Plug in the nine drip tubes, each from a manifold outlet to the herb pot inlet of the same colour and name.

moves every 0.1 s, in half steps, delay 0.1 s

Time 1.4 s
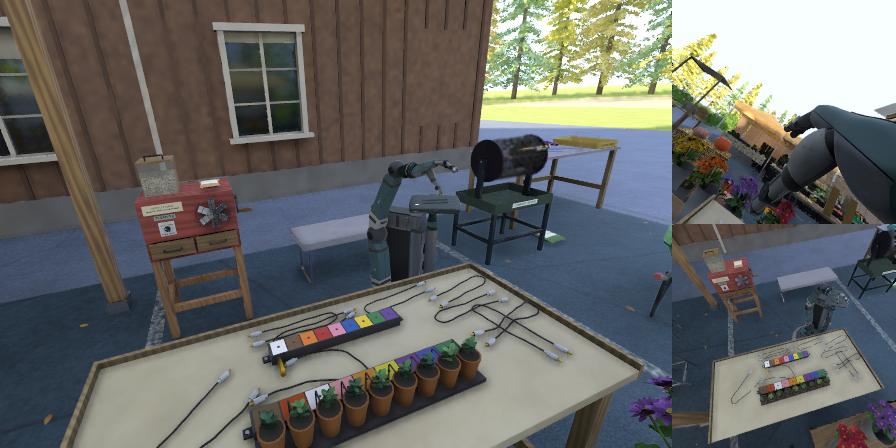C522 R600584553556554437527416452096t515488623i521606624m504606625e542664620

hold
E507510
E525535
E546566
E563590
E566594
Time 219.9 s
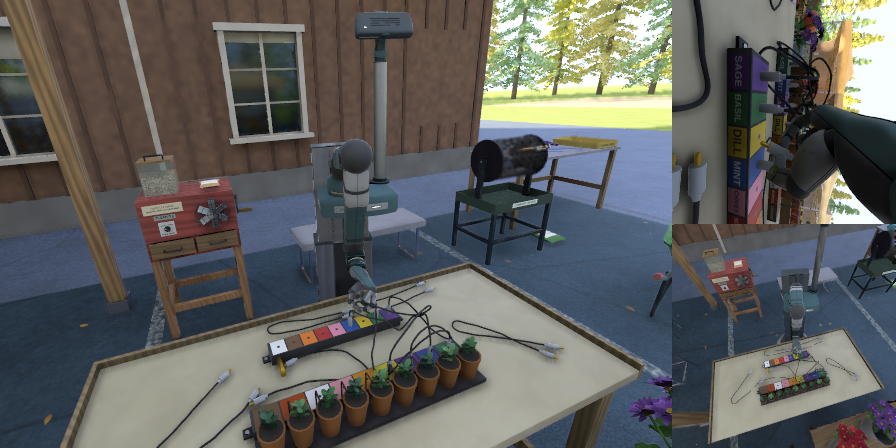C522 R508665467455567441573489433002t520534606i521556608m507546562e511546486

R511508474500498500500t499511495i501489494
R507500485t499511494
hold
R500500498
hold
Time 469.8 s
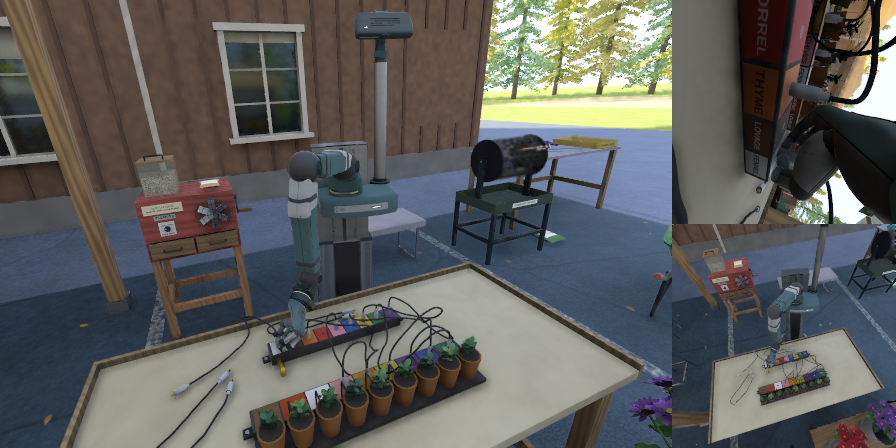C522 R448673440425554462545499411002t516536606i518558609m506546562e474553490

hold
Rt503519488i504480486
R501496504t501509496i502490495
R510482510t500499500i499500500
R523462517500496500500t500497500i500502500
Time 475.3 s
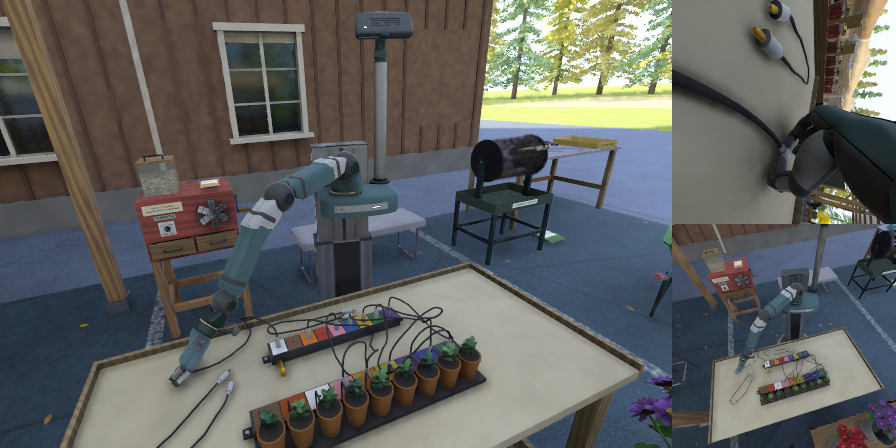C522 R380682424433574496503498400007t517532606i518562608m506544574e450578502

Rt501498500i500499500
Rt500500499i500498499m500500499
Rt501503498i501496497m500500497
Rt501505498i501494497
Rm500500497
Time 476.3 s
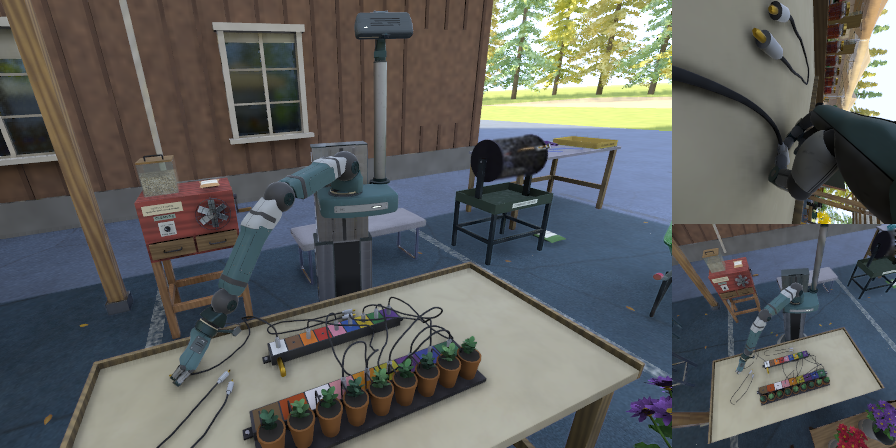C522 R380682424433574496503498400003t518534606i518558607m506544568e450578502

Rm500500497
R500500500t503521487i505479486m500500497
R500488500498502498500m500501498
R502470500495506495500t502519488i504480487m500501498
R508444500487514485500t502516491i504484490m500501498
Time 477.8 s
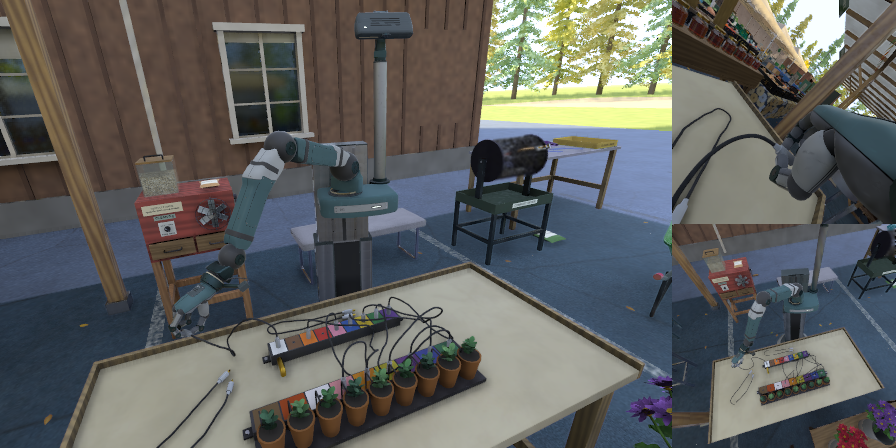C522 R397644421484593466435464433002t518535605i518557608m506546562e455540505

R550446483462530454500
R556450482462526454500
R565456480464524456500
R580466475469518459500
R594476467473512462500
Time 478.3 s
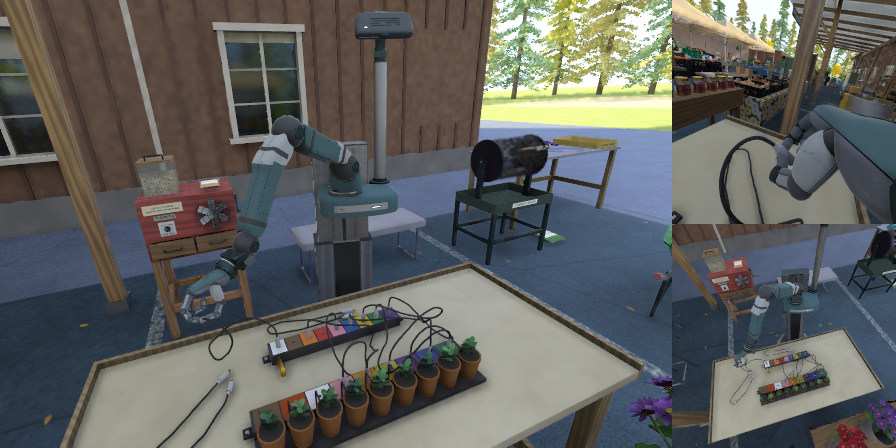C522 R413631415507578438410478462002t517535605i518557608m506546562e462529506

R603486465476506465500
R608492466480504468500
R611504473485498475500
R612516479489492482500
R613532485494488489500
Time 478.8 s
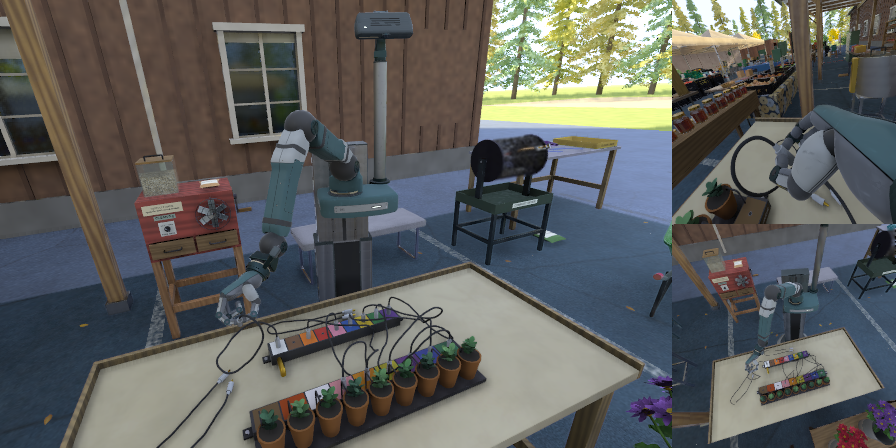C522 R440628407525561425406498467002t517535605i518557608m506546562e472525502

R610542491499484496500
R603554496500484500500
R594564498500484500500
R580578499500488500500
R565590498500490500500
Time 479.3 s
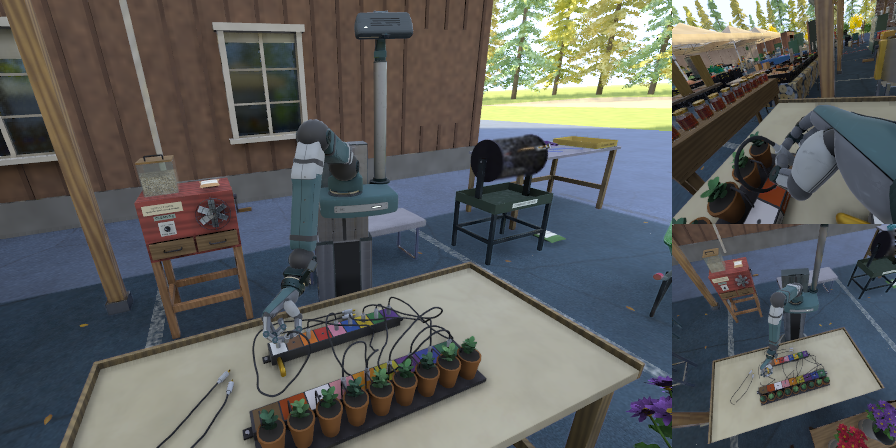C522 R466642406536559428411500455002t517535605i518557608m506546562e482532495

R555592488500490500500
R549586477500490500500
R542568463500492500500t501509496i502489493m500500501
R533554457500494500500t502511495i503487492
R521534463500496500500t502514494i503485490
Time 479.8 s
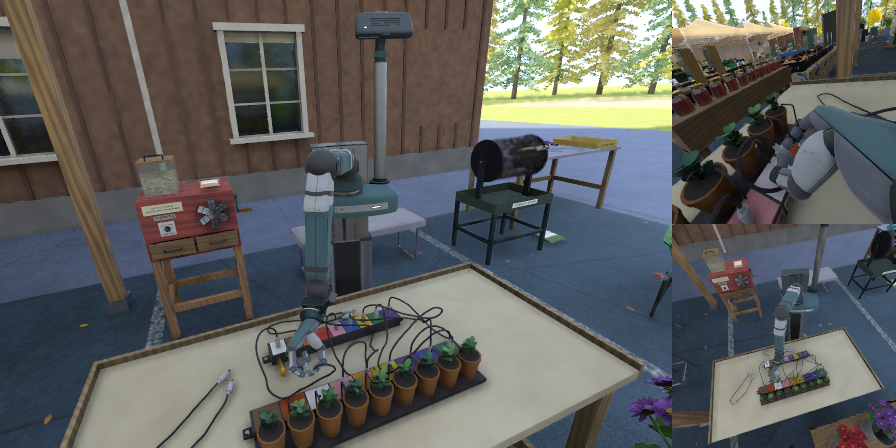C522 R480663400542559431415500448002t517535605i518557608m506546562e487551486

R515520476500498500500t503516492i504483488
R507508487i504484489
R501502496500500500500t502511495i503487491m500500499
Rt501508497i502490494
hold
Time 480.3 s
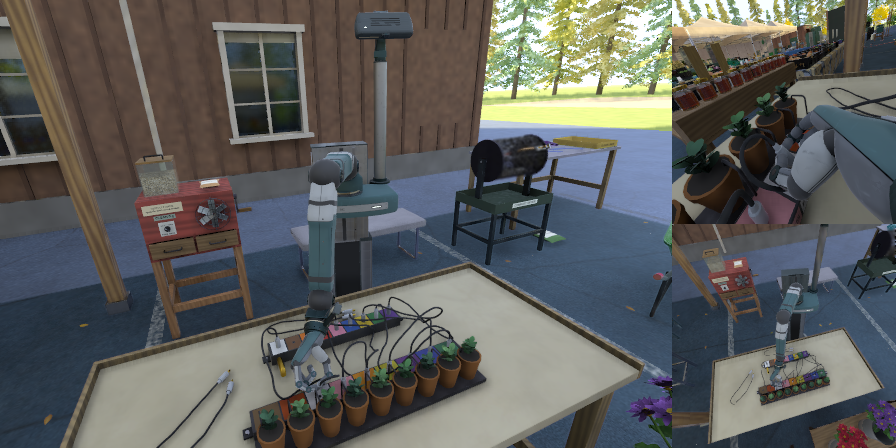C522 R482667395544559432416500446002t518535605i518557608m506546562e489559485

Rt501508497
R500500500t501510495i502489494m500500501
hold
hold
hold
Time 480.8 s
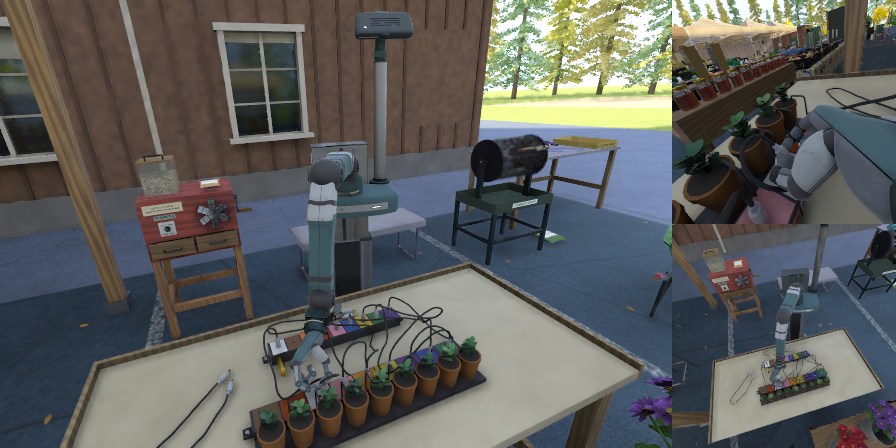C522 R482667396544559432416500446002t517535606i518557608m506546562e489558485

R502504498491504494500
R505506495480506488500
R505508493474508485500t501511495i502488493
R505508493476506485500t501510496i502489494
R503508494485504491500
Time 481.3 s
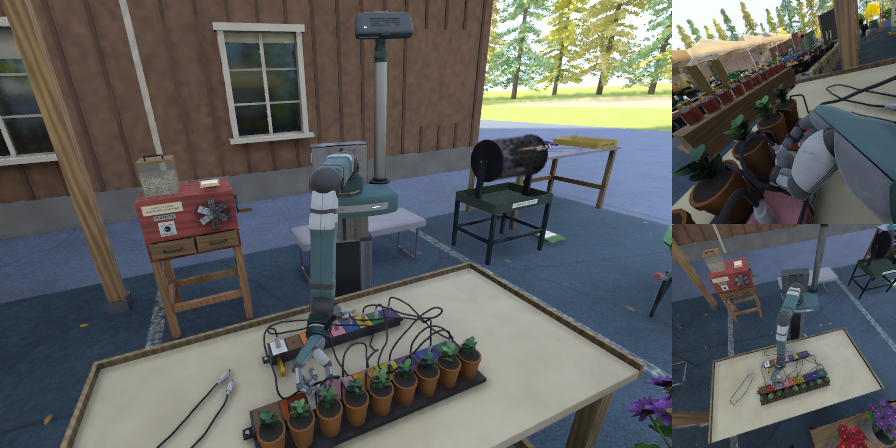C522 R483668394545545423414500449002t517535606i518557608m506546562e489564484

R500506498
R498506500498500500500
R500508502t502510495
R497508506
R496506511500502500500
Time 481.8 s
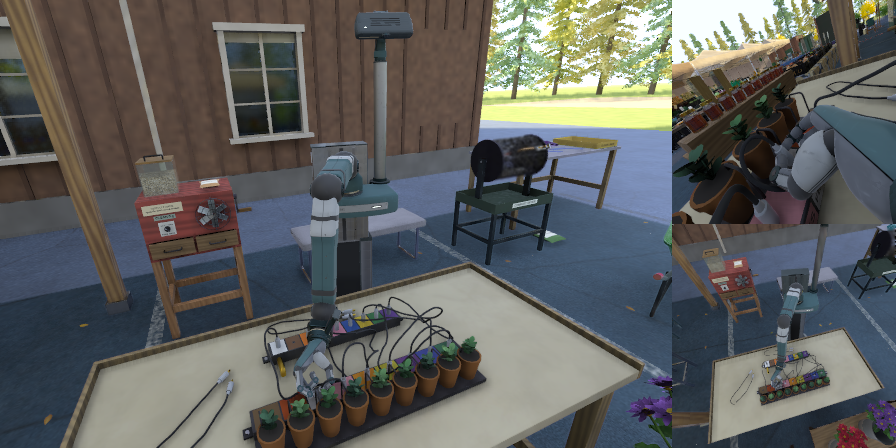C522 R484669394545541421413500450002t518535606i518557608m506546562e490569484

R495504515t501513494i503487492
R495504515t501515492i503485490
R496508509t502517491i504483489
R497508504t502519489i504481487
R497508504t502521487i504479485
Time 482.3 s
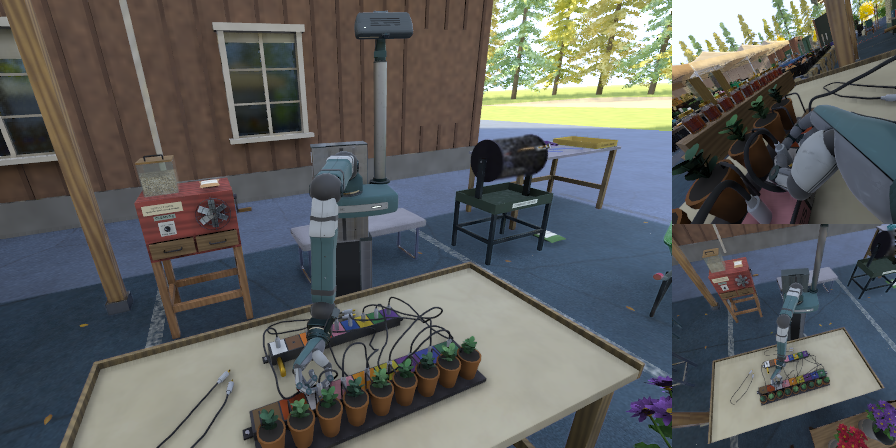C522 R483669396545540420413500451002t518535606i519558609m506546562e489569484

Rt503522486i505478483
hold
hold
R500504502511496508500
R500504502517492518500
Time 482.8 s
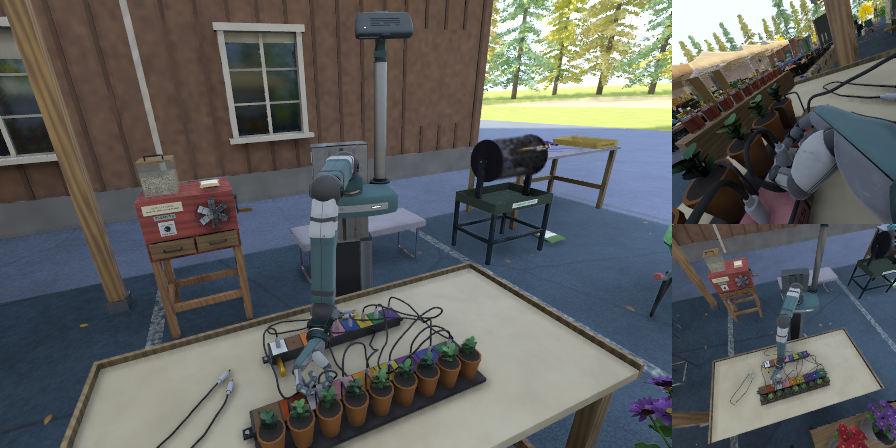C522 R483670396545541420413499451002t519535606i519557609m506546562e489570484

R498504502522490523500
R497504504521490520500
R499506506514494513500
R501510506
R501518506504500501500
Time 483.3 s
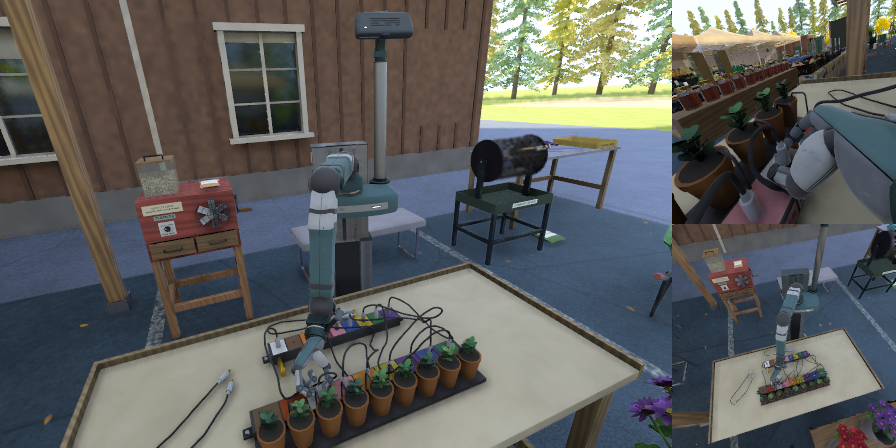C522 R482671396542558430417494445002t521535606i519557609m506546562e489564484

R502522509
R502526509
R502526509
R502528509
R502528509
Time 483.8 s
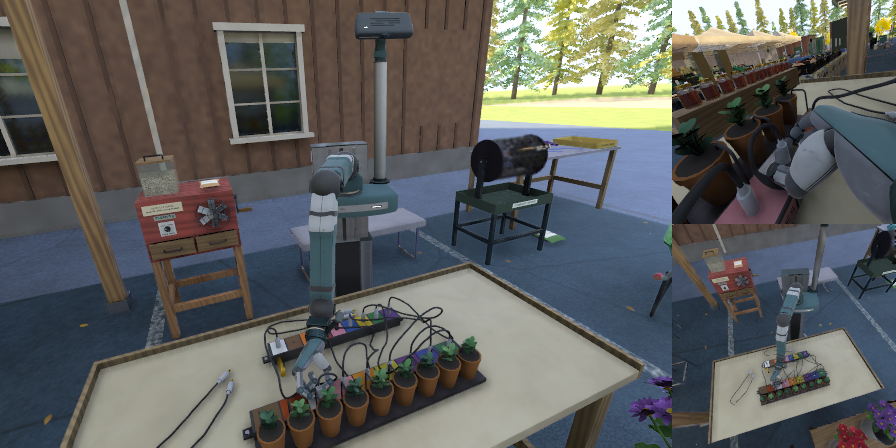C522 R483673396542558430417493444001t522536605i519558609m506546562e489566484

R500516508
R501504506
R501502506
hold
hold
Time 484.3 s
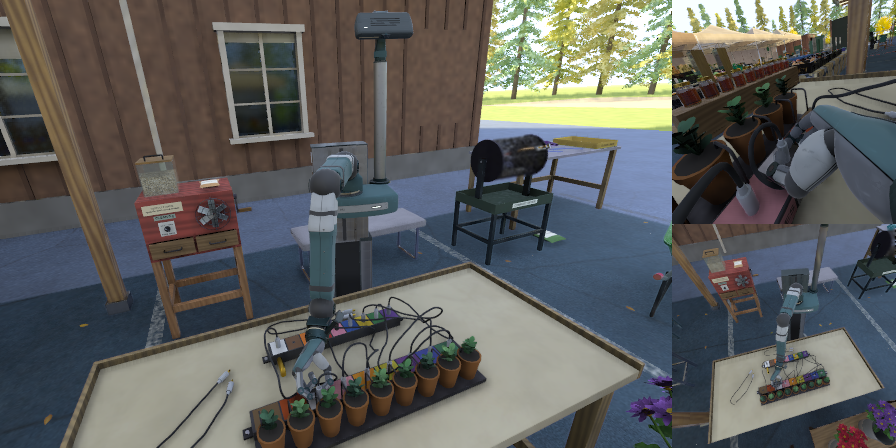C522 R483673396542558431417494444001t522536605i518558609m506546562e489565484

R501502504t499518489i504480485m500499501
R498500508t498508496i502491492m500499505
R494496521t496495500i499505498m500499507
R486488538502504500500t496490502i499510498m500498509
R476464559504504503500t496489502i499511499m500499508
R475438566507502507500t497490502i499508500
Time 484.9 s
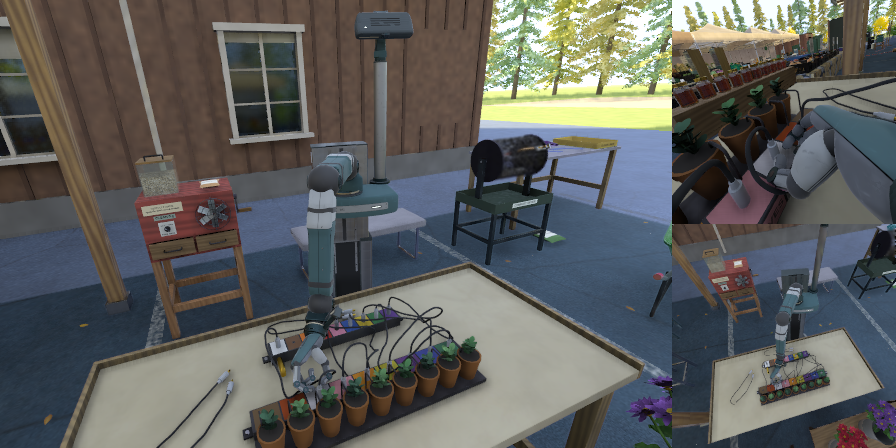C522 R480671401541559431416495446009t518530606i518564607m507543571e488563485

R484414562513496515500t498493500i500502500
R496398554522488523500
R504398544529480530500i500499500
R505406538534474533500t501502500
R506422532538468536500t501503500
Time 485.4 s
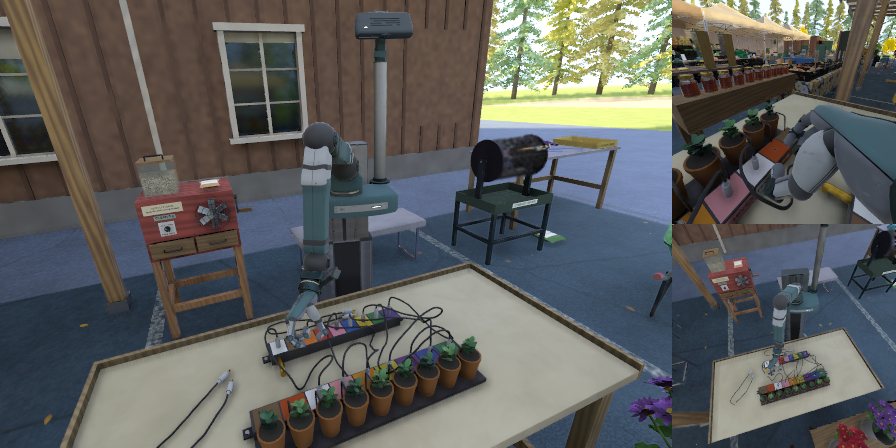C522 R477649416534577446423489437019t516522607i517568607m506543575e486534492

R504434529539462538500
R505444527540460536500
R503450525537462530500t500501500
R502462519528470522500
R502474513518478514500
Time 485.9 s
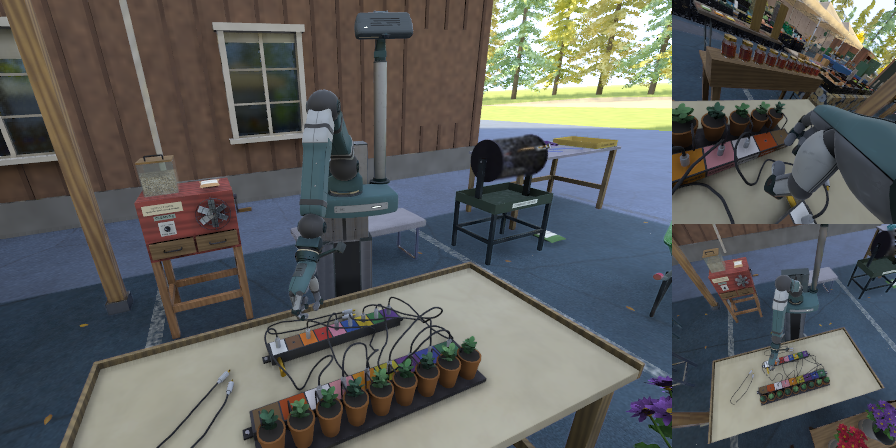C522 R477634425518597483450495413016t517525607i517568607m506543575e489512506

R501488506509488508500
hold
hold
hold
R504510513502498502500t500502499i500498500
R508522532503494505500t501509497i501492497m500500497
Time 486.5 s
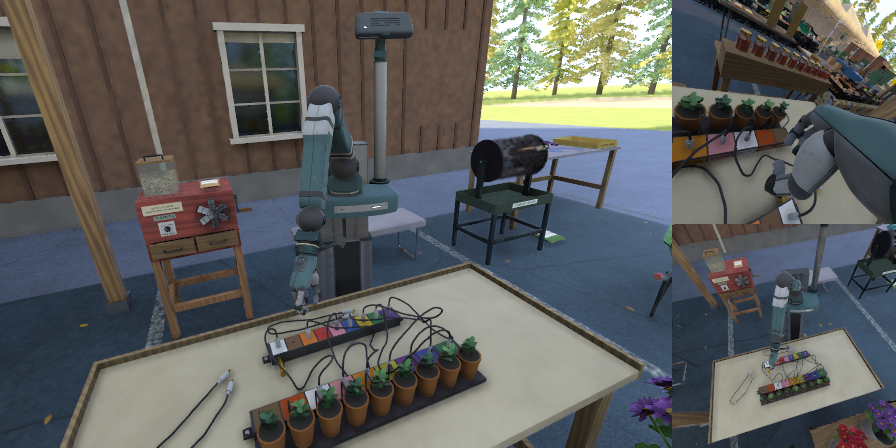C522 R477632427514598490457497410016t517525607i517568607m506543575e490509509

R517536560502486511500t500503499i500497499m500500499
R522542584503480515500t501510496i502491496m500500498
R527538603504474519500t500499501i500499501m500500501
R528528616504472521500t501506498i501493498m500500498
R531520622504470521500t500495503i499505503m500500502
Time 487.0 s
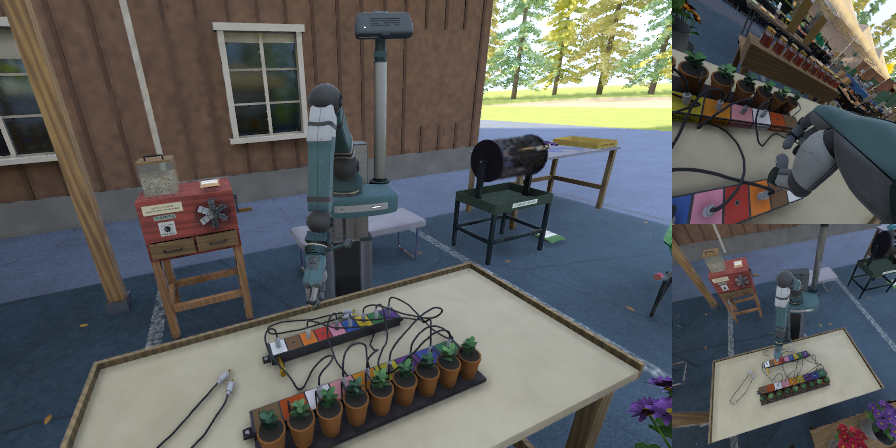C522 R482641447503600495473496404004t518533604i519561605m507543573e491508510

R531520622506470522500
R529532612504472519500
R526550597505476517500
R520578575504480513500
R515598558504484511500
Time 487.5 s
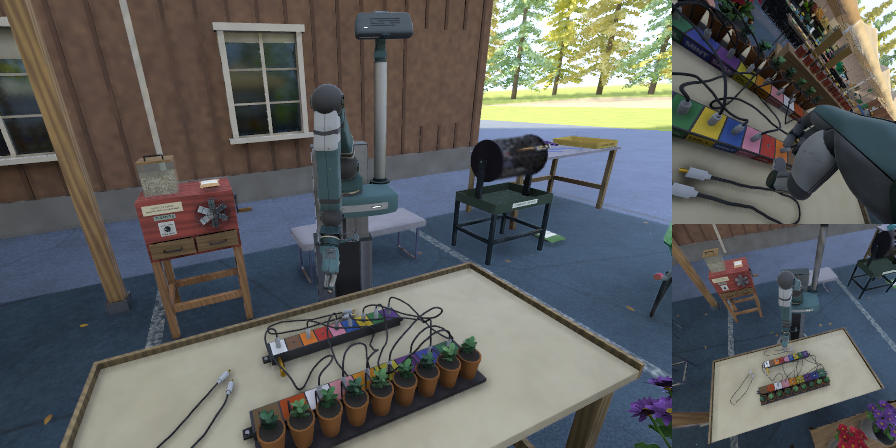C522 R488650476486599496498496400010t518529607i518565608m507543574e493509509

R513608549502486509500
R510604543500488508500
R508580532501492506500
R506552520
R504526509500498500500
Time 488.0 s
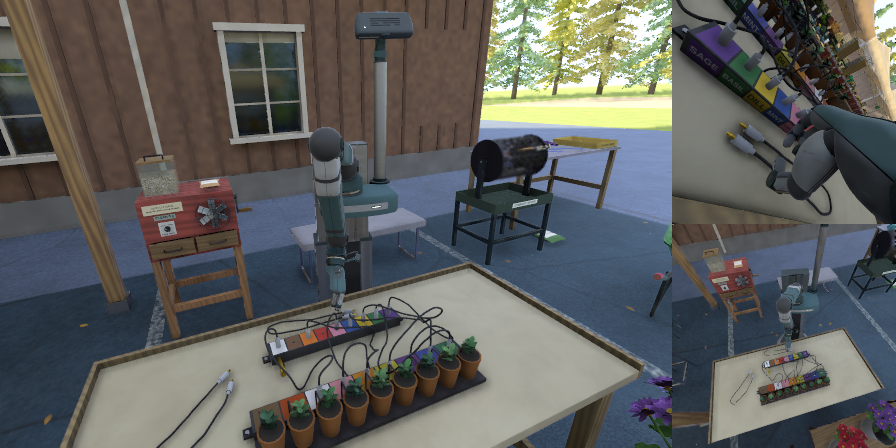C522 R491674487480598496509498400010t518529607i518565608m507543575e490537490

hold
R500500500
hold
hold
hold
R496514499490506498500t500505500i500495500
